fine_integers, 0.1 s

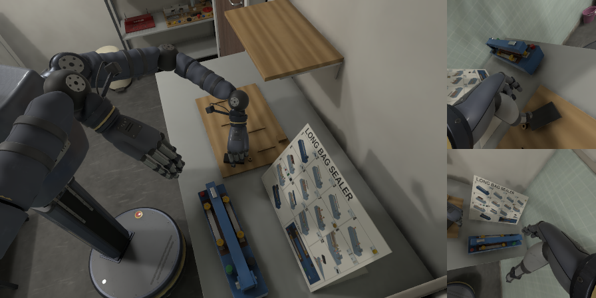R 440 29 439, 0 0 -100, 100 0 0, 96, tips 15 -12 123, 21 106 124, 4 106 125, -13 107 122, -28 104 102. L 528 309 84, 1 1 -100, -19 98 1, 35, tips 15 -12 124, 15 -81 125, 7 -44 74, -10 -40 66, -21 -39 59. Camera 728 -245 931, -24 55 -80, 95 30 -8
44005,2927,43868,-22205,-22208,-5,9600,1494,-1203,12307,2111,10564,12424,395,10632,12533,-1254,10667,12163,-2815,10435,10223,52789,30880,8396,-2939,31162,162,3488,1461,-1226,12406,1484,-8067,12501,661,-4362,7374,-977,-4031,6586,-2142,-3892,5943

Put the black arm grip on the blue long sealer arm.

44003,2891,43856,-22205,-22215,-4,9600,1492,-1200,12307,2113,10562,12425,393,10631,12533,-1256,10666,12164,-2816,10434,10224,51661,33699,6475,-2810,31256,102,3544,1432,-1230,12390,1486,-8085,12502,658,-4368,7359,-979,-4024,6516,-2105,-3941,5911
